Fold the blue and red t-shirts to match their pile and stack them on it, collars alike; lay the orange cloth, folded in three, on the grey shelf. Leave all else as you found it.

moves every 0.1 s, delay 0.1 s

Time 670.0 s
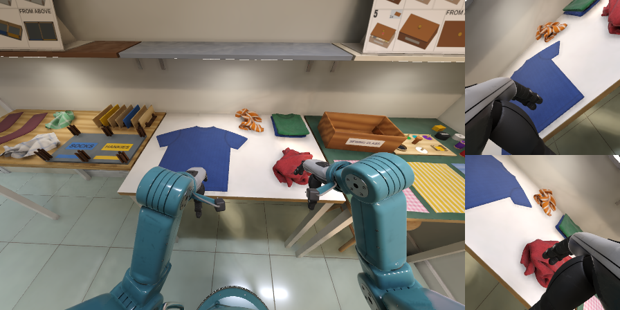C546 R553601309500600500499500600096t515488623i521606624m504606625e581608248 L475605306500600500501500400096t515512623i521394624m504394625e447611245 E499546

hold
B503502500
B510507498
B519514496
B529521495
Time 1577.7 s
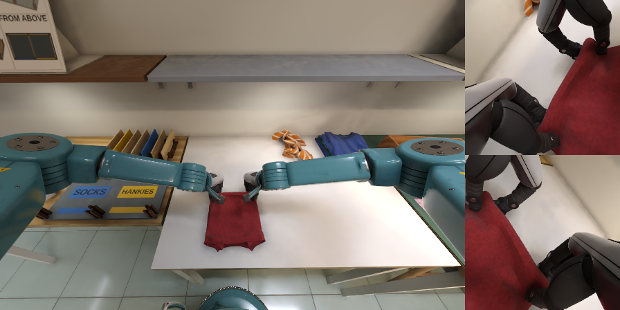C546 R518634323504599487467513593010t516531625i522555626m504556626e590555291 L483634322496599487465486407009t516470626i522446627m504446626e410554293 E500546

Rt500507499i499492498m500493499 L499501499t499497499i499503499m500507499
Rt500503499i499496499m500493499 Lt501484495i499512496m501506497
Rt500509498i499493498m500496498 Lt502473490i498520492m501508495
Rt501522493i498485494m501493496 Lt503464485i497526488m501511493
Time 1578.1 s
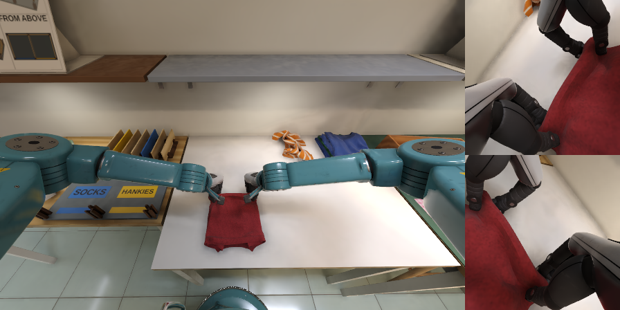C546 R518634323504599487467513593007t516531625i521554627m504552627e591555290 L483634321496599487465486407005t516468625i522448626m504449626e410554293 E500546

Rt502533487i497478490m501490494 Lt503465485
R501501500500500499500t503536484i497476488m501488493
Lt503465485i497524488
Lm502512494
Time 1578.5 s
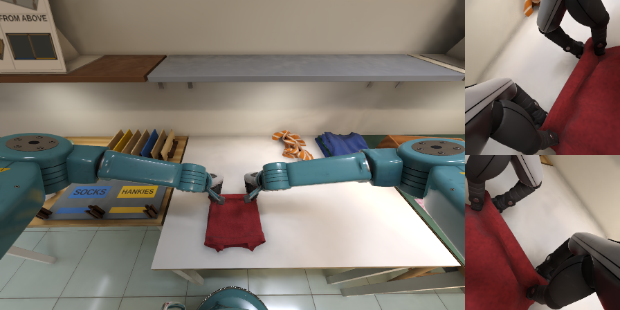C546 R518634323505599487467514593003t516534625i522552626m504552626e590555291 L483634321496599487465486407004t516467625i521449626m503449626e410554293 E500546

hold
hold
Lt503464484i496524488
hold
hold
Li496524488
Lt503463484
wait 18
R501496499e501494501 L499495499501500500500e499494501
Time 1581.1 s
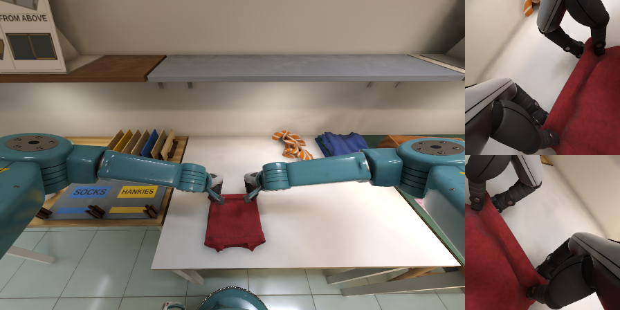C546 R518634323505599487467514593003t516534625i522552626m504552626e590555291 L483634321496599487465486407003t516468625i522449626m502450626e410554293 E500546

R501489498501500501500e504491500 L499488498502500500500
R501481497503500501500 L499481497503500499500
R501476496505500501500 L499477497504500499500
R501474495506500502500 L499475496506500498500
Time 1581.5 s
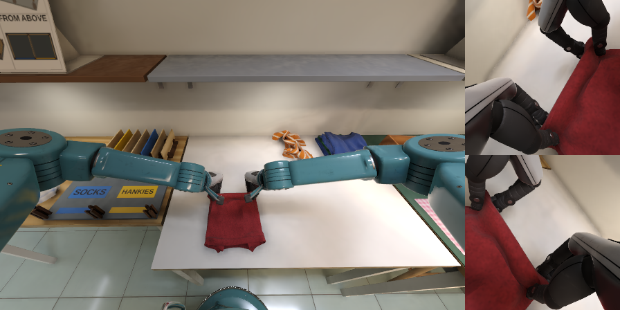C546 R518628322503599490467511594003t516534625i522552626m504552626e593551290 L483628320497599490465489407003t516468625i522449626m502450626e407550293 E500546

R501474494507500502500 L499474496507500498500
R501474494507500503500 L499475495507500498500
R501474495508500503500e509489496 L499475496508500497500e492490497
R501474497508500503500 L499475497508500497500
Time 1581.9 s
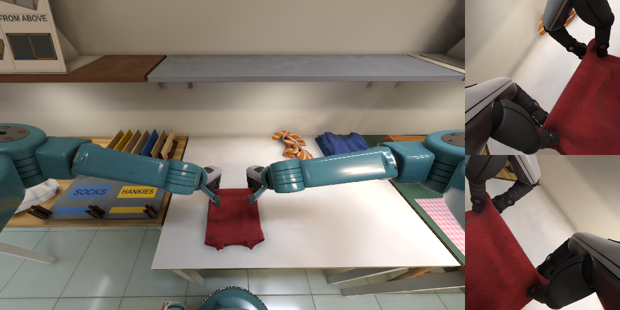C546 R518617319499600500467500594003t516534625i522552626m504552626e597548288 L483617319500600500465500406003t516468625i522449626m502450626e403546291 E500546

R501474498508500503500m501487493 L499475498508500497500
R501474499508500503500 L500475499508500497500
R501474500509500503500 L500475500508500497500
R501474502509500503500 L499475502509500497500
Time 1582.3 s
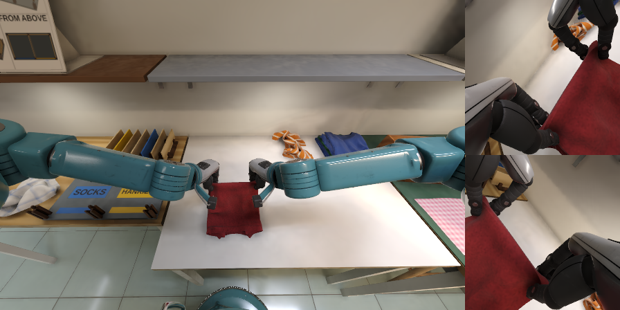C546 R518605319495599513467486593003t516534625i522552626m503552626e601545286 L483606319505599513465514407003t516467625i522449626m502450626e400543290 E500546

R500475503509500503500e506491497 L499475503509500497500e494491496
R500475503509500503500e505491497 L499475504510500496500e494491496
R501475503510500503500e507494496 L499476505510500496500
R501476505510500504500e506494496 L499477506510500497500
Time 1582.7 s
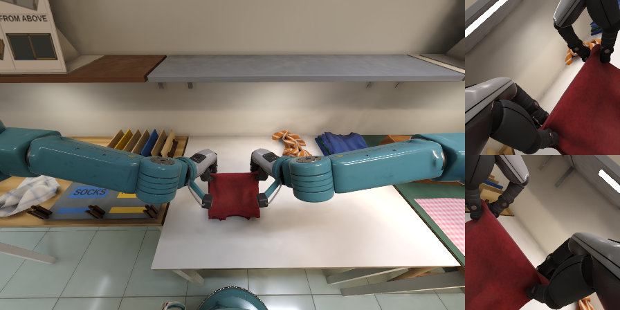C546 R518594321491596526468472590003t516535625i522552626m503552626e603542285 L483595321510596526466528410003t516467625i522449626m502450626e397540288 E500546

R501476508510500504500e505494496 L499477508509500497500m503512494
R501477510510500503500 L499478510509500496500
R501478512510500503500 L499479512510500496500
R501480513509500504500 L500481514510500496500
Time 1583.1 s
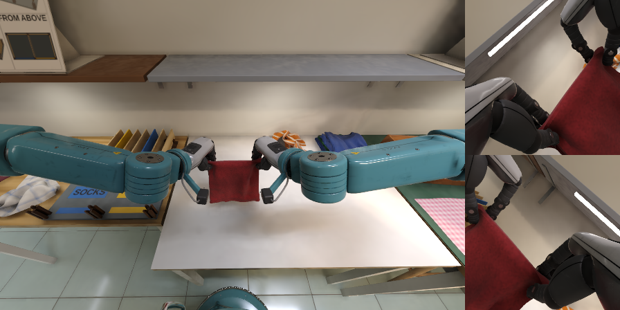C546 R518584325486591540470458585003t516535625i522553626m503552627e606539283 L483585325515591540468542415003t516467625i522449626m501450626e395538286 E500546

R501480514509500504500 L500481515510500496500
R501480515510500504500 L499482516509500497500
R501481516510500503500 L499482517509500497500e498497498
R501483518510500503500 L499482518510500496500e498497498
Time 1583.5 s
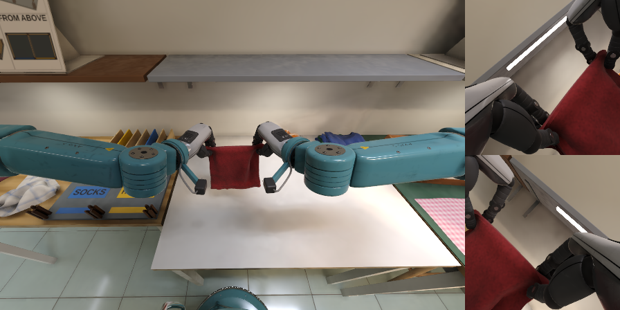C546 R518575331481583552472445578003t516535625i522553626m503553627e607539282 L483576332519583552471555422003t516467625i522449626m501450626e393537285 E500546

R500484518510500504500 L499484517510500496500e497501498
R500488515508500503500 L499487515508500497500
R501492510505500502500 L499492510505500498500
R501496505 L500496505
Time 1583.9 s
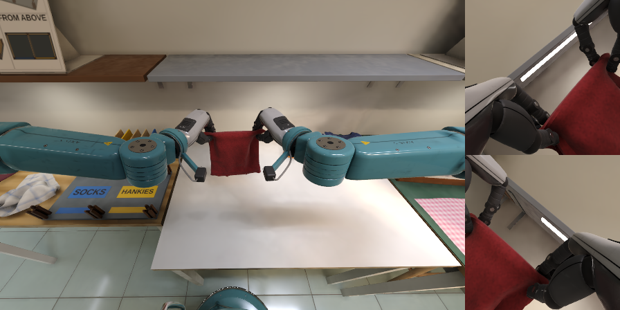C546 R518568338478575562475434571003t516535625i522553626m503553627e608540281 L483569339523575562474566429003t516467625i522449626m501450626e393538285 E500546

L500499502
hold
hold
hold
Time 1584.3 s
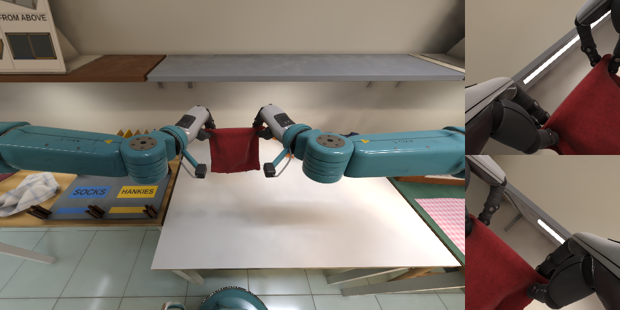C546 R518568339478575563475433570003t516535625i522553626m503553627e608540281 L483569340523575562474567430003t516467625i522449626m501450626e393538285 E500546

B500497500
B500490500
B500481500
B500473500
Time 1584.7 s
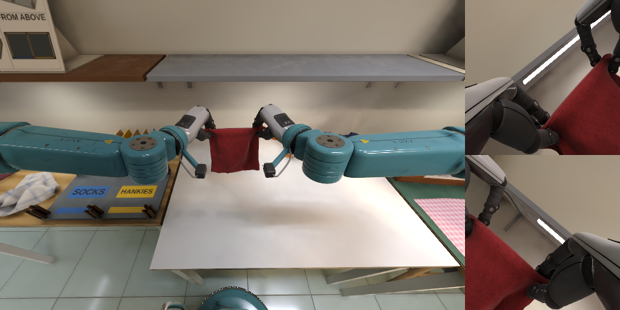C546 R518568339478575563475434570003t516535625i522553626m503553627e610540281 L483569340524575562474567430003t516467625i522449626m501450626e395538285 E500546

B499465501
B499458501
B499452500
B499447500
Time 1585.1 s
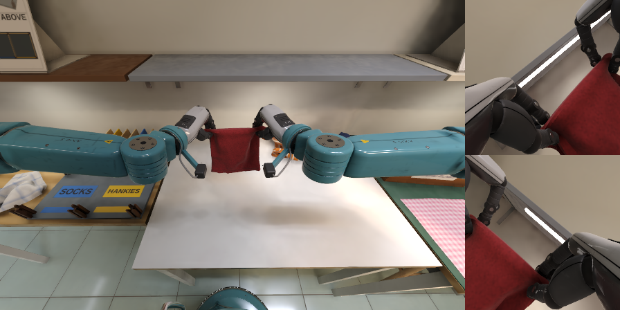C546 R518568339478575563475434570003t516535625i522553626m503553627e611540281 L483569340524575562474567430003t516467625i522449626m501450626e396538285 E500546

B499442501
B499438501
R501500500 B499435501
B498433501
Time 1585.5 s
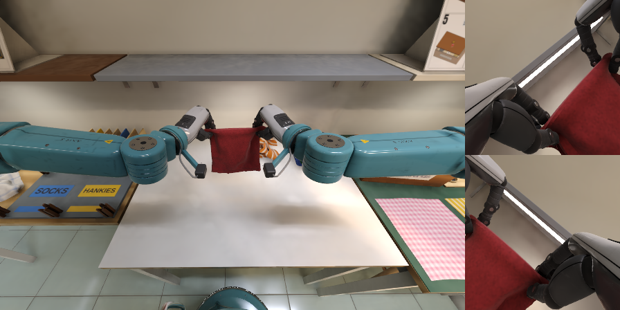C546 R518568339478575563475434570003t516535625i522553626m503553627e612540281 L483569340523575562474567430003t516467625i522449626m501450626e397538285 E500546

B498432500
B499432500
B499433501
B499436501
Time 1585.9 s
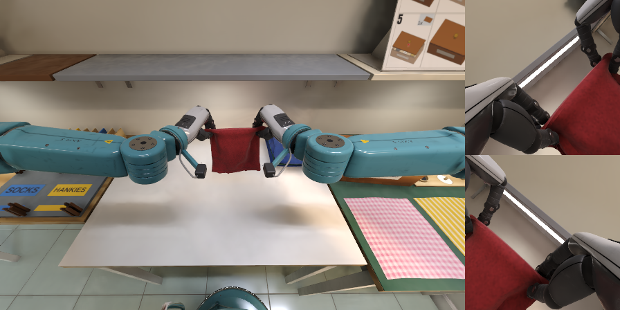C546 R518568339478575563475433570003t516535625i522553626m503553627e611540281 L483569340523575562474567430003t516467625i522449626m501450626e396538285 E500546

B499439501
B499442500
B499447500
B499453501
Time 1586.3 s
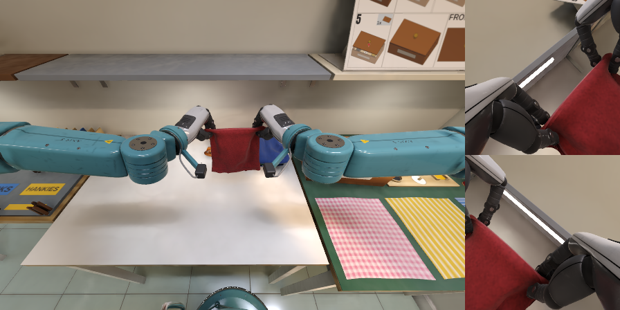C546 R518568339478575563475434570003t516535625i522553626m503553627e610540281 L483569340523575562474567430003t516467625i522449626m501450626e395538285 E500546

B499460501
B499467500
B499474500
B500482500
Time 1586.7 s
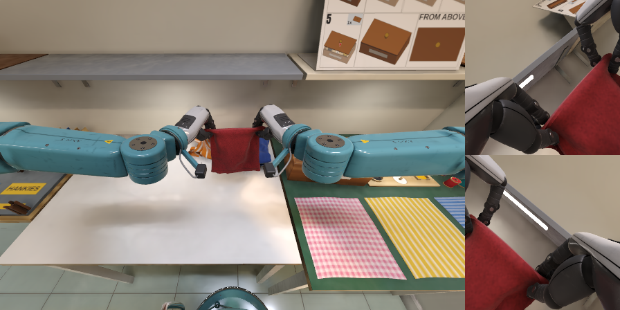C546 R518568339478575563475433570003t516535625i522553626m503553627e609540281 L483569340523575562474567430003t516467625i522449626m501450626e394538285 E500546

B500491500
hold
hold
hold
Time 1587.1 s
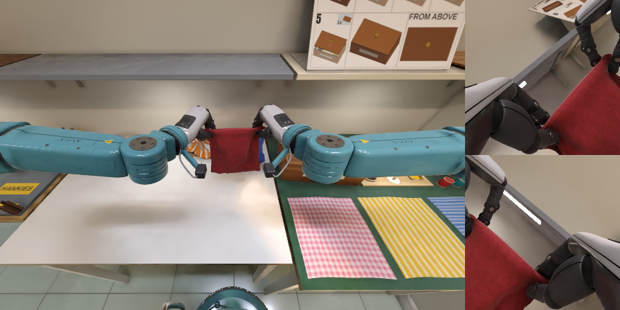C546 R518568339478575563475434570003t516535625i522553626m503553627e608540281 L483569340523575562474567430003t516467625i522449626m501450626e393538285 E500546

hold
hold
hold
hold
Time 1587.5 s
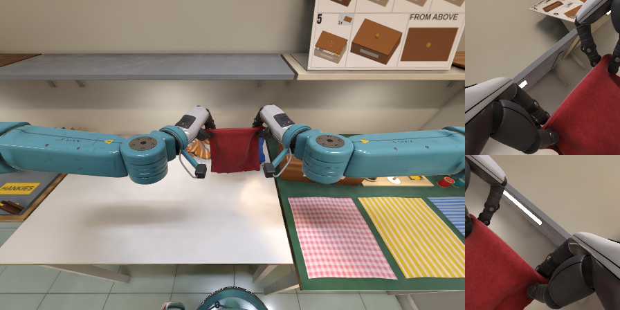C546 R518568339478575563475434570003t516535625i522553626m503553627e608540281 L483569340523575562474567430003t516467625i522449626m501450626e393538285 E500546

R500500500 L500500500
hold
hold
hold
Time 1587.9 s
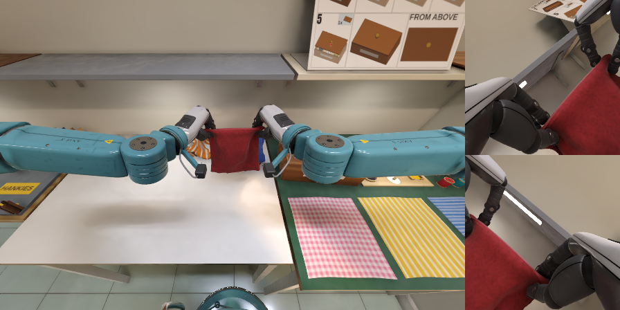C546 R518568339478575563475434570003t516535625i522553626m503553627e608540281 L483569340523575562474567430003t516467625i522449626m501450626e393538285 E500546

hold
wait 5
B500497499
B501487498
B502475496
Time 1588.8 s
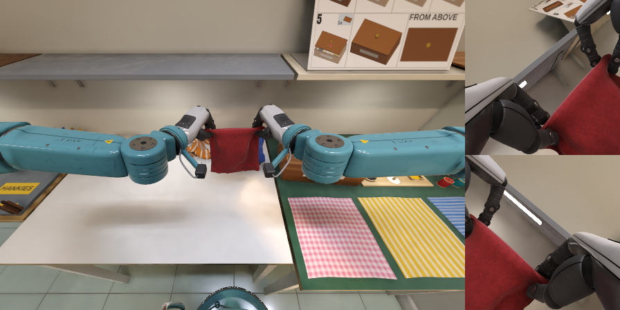C546 R518568339478575563475434570003t516535625i522553626m503553627e609540281 L483569340524575562474567430003t516467625i522449626m501450626e395538285 E500546

B502472495
B501482497
hold
hold
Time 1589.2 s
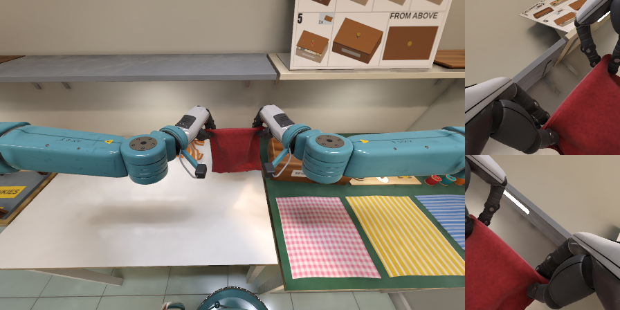C546 R518568339477575563475433570003t516535625i522553626m503553627e606540281 L483569340523575562474566430003t516467625i522449626m501450626e391538285 E500546

hold
hold
hold
hold
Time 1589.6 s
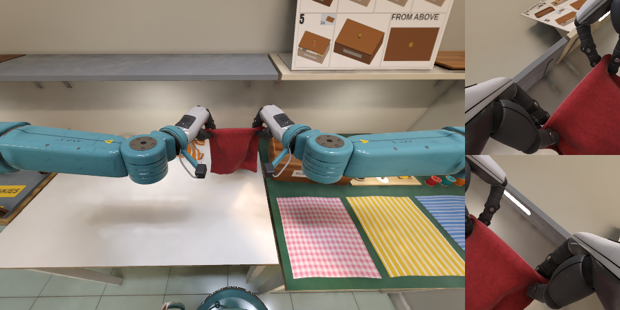C546 R518568339478575563475434570003t516535625i522553626m503553627e607540281 L483569340523575562474567430003t516467625i522449626m501450626e392538285 E500546

hold
hold
hold
hold
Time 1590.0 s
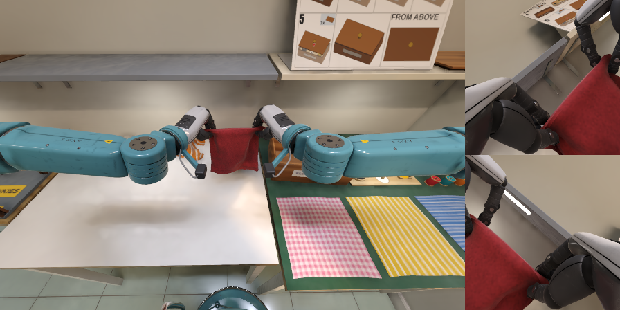C546 R518568339478575563475434570003t516535625i522553626m503553627e607540281 L483569340523575562474567430003t516467625i522449626m501450626e393538285 E500546

hold
L500500500
R500500500
hold
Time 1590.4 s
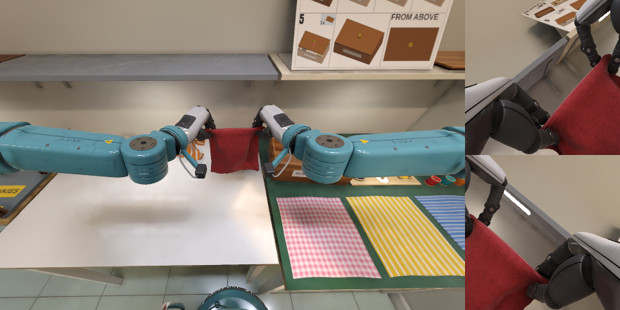C546 R518568339478575563475434570003t516535625i522553626m503553627e608540281 L483569340523575562474567430003t516467625i522449626m501450626e393538285 E500546

hold
hold
hold
hold
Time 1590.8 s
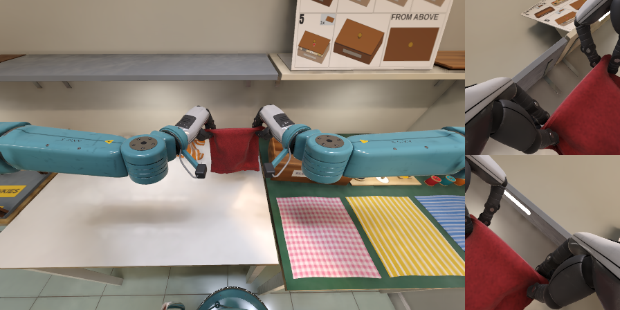C546 R518568339478575563475434570003t516535625i522553626m503553627e607540282 L483569340523575562474567430003t516467625i522449626m501450626e393538285 E500546

hold
hold
hold
hold
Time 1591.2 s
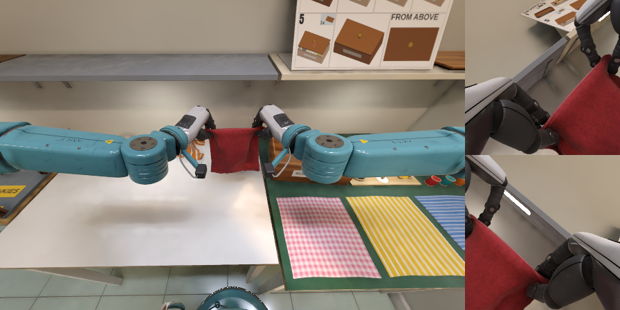C546 R518568339478575563475434570003t516535625i522553626m503553627e607540282 L483569340523575562474567430003t516467625i522449626m501450626e393538285 E500546

hold
hold
R501500503502500501500 L500500502502500499500
R501500506505500502500 L500501505505500498500
R501501509508500503500 L500501509507500497500
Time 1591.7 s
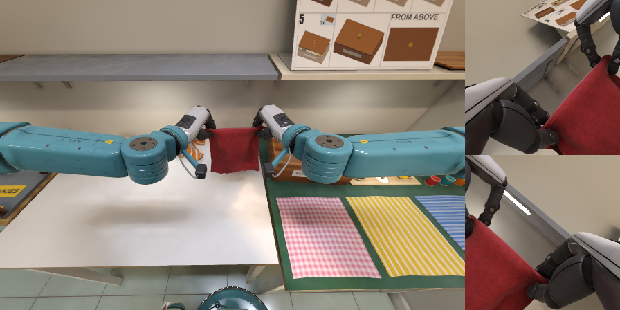C546 R518568340477573564476432569003t516535625i522553626m503553627e608542281 L483569340524573564475568431003t516467625i522449626m501450626e393539285 E500546

R502501512509500503500 L500501513509500497500
R502501515510500504500 L500501515510500497500
R502500517510500504500 L500502516511500496500
R502501519510499504500 L500501518511500496500e505513502
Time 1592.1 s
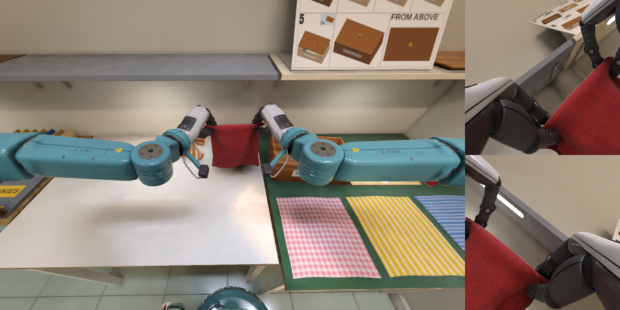C546 R519568346474563573479422560003t516535625i522553626m503553627e608548281 L483569346527563573478578441003t516467625i522449626m501450626e393545285 E500546

R502501520510499504500 L501501520510500496500e506511503
R502501521510500504500 L502501521509500497500e507511504
R502501522509500503500e494510503 L501502522509500497500e508512504
R502502522508500503500e493508503 L501501522508500497500e509511504
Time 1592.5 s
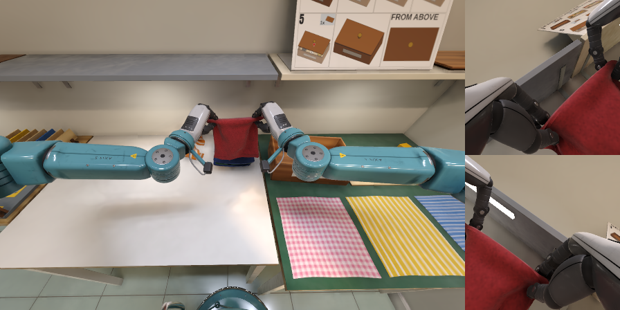C546 R519567355471551581483414548003t516535625i522553626m503553627e606552281 L484569355530551581482586453003t516467625i522449626m501450626e396550287 E500546

R502502522508500503500e492508504 L501501522508500497500e510510504
R502501522507500503500 L501501522507500497500e511509505
R502501523506500502500 L501501523505500497500e511507505
R502501523504500501500 L501500523504500498500e512505506
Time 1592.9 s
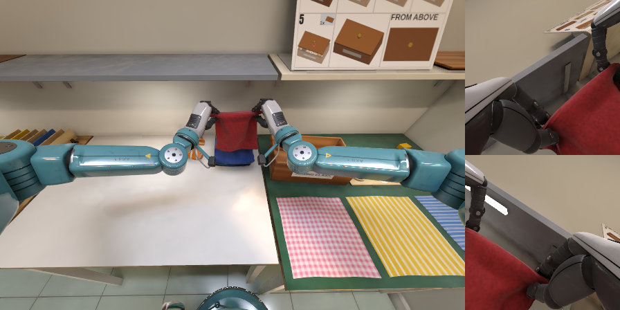C546 R520568365469541586486409538003t516535625i522553626m503553627e602556283 L485570365532541586486591462003t516467625i522449626m501450627e401554289 E500546

R502500522503500501500 L501500523503500499500e511503506
R501499522 L500500523e511501506
R501499523 L499499524
R500499523 L500498523
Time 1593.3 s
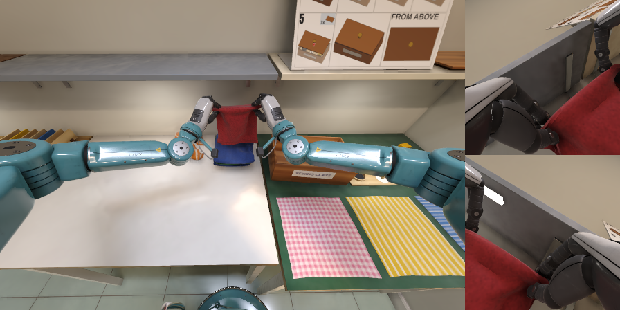C546 R521568375469537587487407535003t516535625i522553626m503553627e598556286 L485570375532538587487593465003t516467625i522449626m501450627e406554291 E500546

R500500523 L500499523
R500500523 L500500523
R500500522 L499500523
R500500522e486498508 L499499523e514498506
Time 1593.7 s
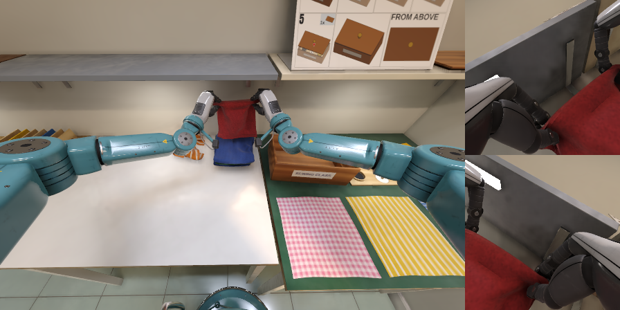C546 R521568385469537587487407535003t516535625i522553626m503553627e592557289 L485570385532538587487593465003t516467625i522449626m501449627e411555293 E500546

R500500523 L500499523e516497507
R500499523 L499499523e517499506
R501499522 L499499523e518501505
R501499522 L500499523e520501505
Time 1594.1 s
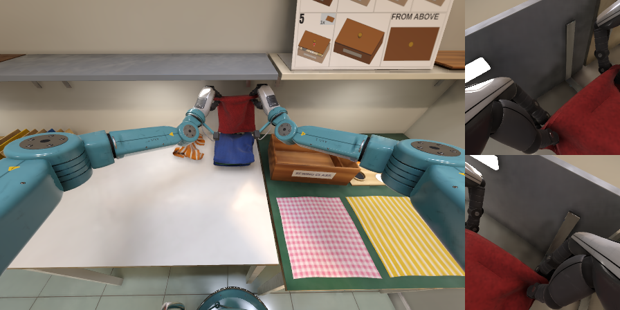C546 R521568395469537587487407535003t516535625i522553626m503553627e585557292 L485570395532538587487593465003t516467625i522449626m501449627e418555296 E500546

R500500522 L500500522
R500500518 L500500517
R501500512 L499499512
R501500505
